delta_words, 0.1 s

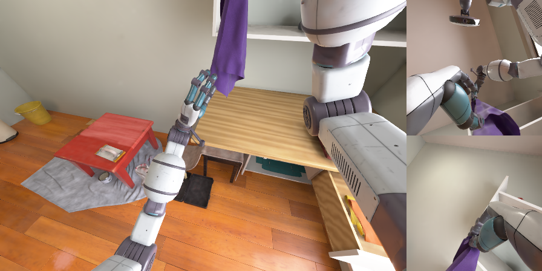R 73 -78 529, -20 77 61, -23 -64 73, 0, tips 20 46 154, 31 61 154, 7 61 153. L 26 208 434, 59 -58 56, 15 76 64, 70, tips 21 -13 153, 30 -103 155, 6 -103 154. Base. Head 0 46. Camera 1353, 0 72 69, 100 0 0

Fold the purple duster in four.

R right 0t505532487i497480491m500494497 L right 5 up 2 away 6 open 1t500500500i500500500m500500500 B500500500 E500500
